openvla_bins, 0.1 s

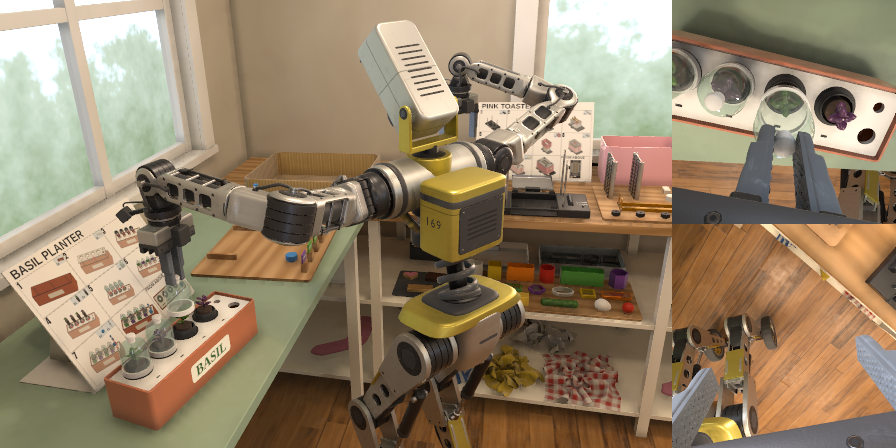R 361 -258 1762, 5 92 39, 81 -27 52, 110. L -325 105 1201, 6 92 38, 42 -37 83, 16. Base. Camera 1583, -6 -92 -39

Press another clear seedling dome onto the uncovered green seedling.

128 128 128 128 128 128 255 128 131 131 128 128 128 36 128 128 128
